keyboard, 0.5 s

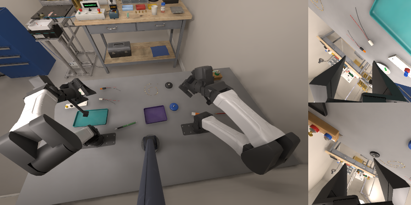R 240 510 417, -13 65 75, -63 53 -56, 75. L -384 514 348, 20 65 73, -82 52 -25, 75. Camera 629, 0 86 51, 100 0 0

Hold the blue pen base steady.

R> a16 f5 w8 k4 q3 l2 x21 L> d20 r3 w2 e5 j3 x11
